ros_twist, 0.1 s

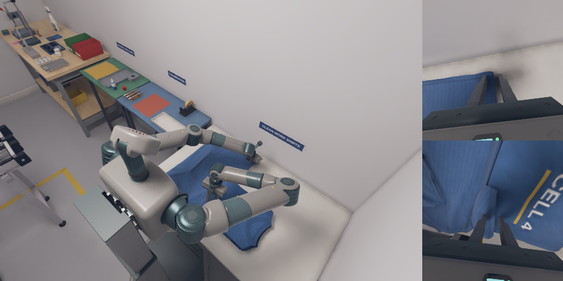R 331 -109 74, -21 -1 -98, 14 -99 -2, 34. L 790 -115 18, 48 -3 -88, -7 -100 0, 34. Base. Camera -131 -508 1276, 51 44 -74, 66 -76 0

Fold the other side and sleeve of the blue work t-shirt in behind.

right_twist: {linear: {x: 0.001, y: 0.001, z: 0.034}, angular: {x: 0.00, y: 0.00, z: 0.00}}
right_gripper: {position: 0.034}
left_twist: {linear: {x: 0.001, y: 0.000, z: -0.003}, angular: {x: 0.00, y: 0.00, z: 0.00}}
left_gripper: {position: 0.034}
cmd_vel: {linear: {x: 0.000, y: 0.000}, angular: {z: 0.00}}
